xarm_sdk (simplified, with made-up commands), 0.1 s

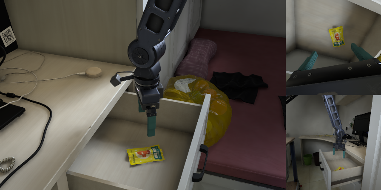R 772 -205 713, 0 0 -100, 51 -86 0, 110. Camera 550 510 1271, 26 -80 -53, -95 -31 0
arm.set_servo_cartesian([771.5, -204.7, 713.4, -179.9, 0.0, 30.4])
arm.set_gripper_position(850)

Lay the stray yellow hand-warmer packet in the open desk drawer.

arm.set_servo_cartesian([770.7, -205.1, 767.1, -179.9, 0.1, 30.4])
